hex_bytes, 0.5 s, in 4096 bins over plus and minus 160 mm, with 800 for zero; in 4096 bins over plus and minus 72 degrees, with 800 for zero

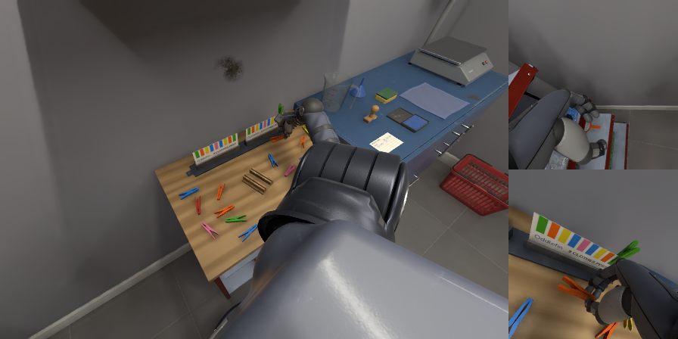R 127 604 656, -2 100 0, -33 0 94, 4, tips 15 39 123, 23 59 125, 6 58 123, -10 40 61, -21 40 55. L -610 452 -108, 0 100 0, 93 0 -35, 36, tips 15 -21 124, 24 -72 125, 6 -73 125, -10 -40 66, -21 -39 60. Base. Head -58 52. Camera 664, 0 79 62, 100 0 0

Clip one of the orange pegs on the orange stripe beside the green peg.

97394D4CC7A83C3756FFF7FF7DC81680381880C7FA80B7FC80280C7D87F58097DE8008008008008008009F5800800800800800800800800800800800800800800800800800800800800
